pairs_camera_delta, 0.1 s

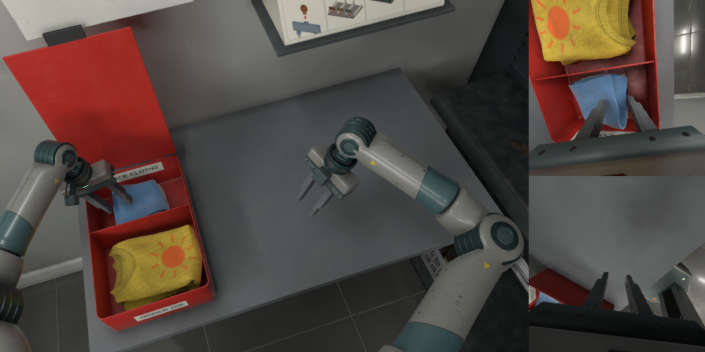R 110 70 1121, -32 59 75, 62 72 -30, 40. L -403 77 1217, 27 47 84, -92 40 7, 52. Base. Camera 1126, -6 -55 -83

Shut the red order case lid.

R: position x=+0 y=+0 z=+0 | L: position x=-7 y=+3 z=-1 rotation rx=-1.0 ry=-2.4 rz=+1.6 | base forward=+0 left=+0 turn_left=+0.0
